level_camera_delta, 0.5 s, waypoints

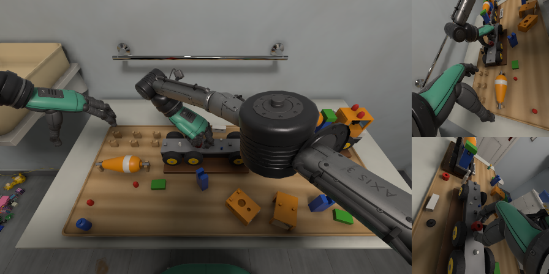R -25 457 364, 4 100 -1, 92 -4 -38, 30, tips 13 24 124, 23 70 126, 6 69 125, -10 41 58, -22 41 52. L -302 352 309, -1 100 0, -85 -1 -53, 96, tips 15 19 120, 21 -112 120, 4 -113 121, -12 -113 118, -29 -110 98. Base. Head 0 43. Camera 1292, 0 77 64, 100 0 0

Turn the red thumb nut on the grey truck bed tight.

R497500500496413501502t501499501i500500500m500500500r500500506l501499506 L500500500t500500500i500500500m500501500r500500501l500499500 B500500500 E500500
